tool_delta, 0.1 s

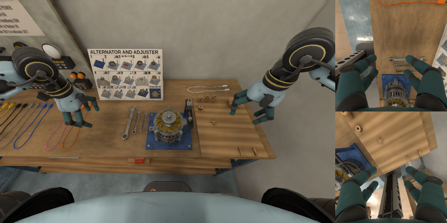R 277 340 237, -2 100 0, 87 2 -49, 60, tips 19 -38 131, 19 38 131, -19 38 131, -19 -38 131. L -310 381 249, 0 100 0, 1 0 100, 59, tips 18 38 131, 19 -38 131, -19 -38 131, -19 38 131. Base. Head 0 54. Camera 578, 0 81 58, 100 0 0

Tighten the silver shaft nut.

R508517500498501503499t500499500i500500500m500500500r500500500 L501500500500500500501t500499500i500500500m500500500r500500500 B500500500 E500500
